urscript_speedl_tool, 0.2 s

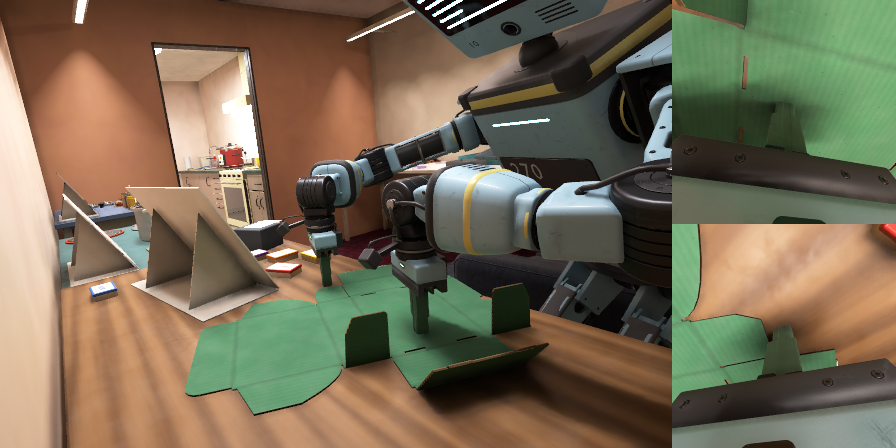R -55 309 847, 0 100 0, -20 0 98, 0. L 107 306 584, 0 100 -1, -21 1 98, 0. Base. Camera 321, -2 21 98, 99 11 0

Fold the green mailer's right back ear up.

speedl(in_tool([0.001, -0.026, -0.004, 0.00, 0.00, 0.00]), a=5) # right
rq_move(255) # right
speedl(in_tool([0.001, -0.001, 0.018, 0.00, 0.00, 0.00]), a=5) # left
rq_move(254) # left
set_base([0.000, 0.000, 0.00])
